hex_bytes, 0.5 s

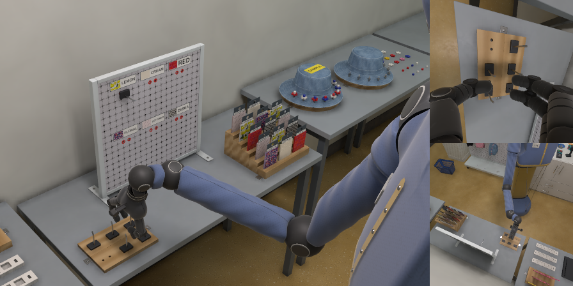R -234 1199 1295, -25 93 25, -65 -36 67, 34, tips 0 -29 158, 15 28 160, -15 27 160. Base. Camera 2076, 3 56 83, 100 -5 0

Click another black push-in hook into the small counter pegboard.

8196FFA93BDB7F37F1C6A800800800800800800800800800800800800
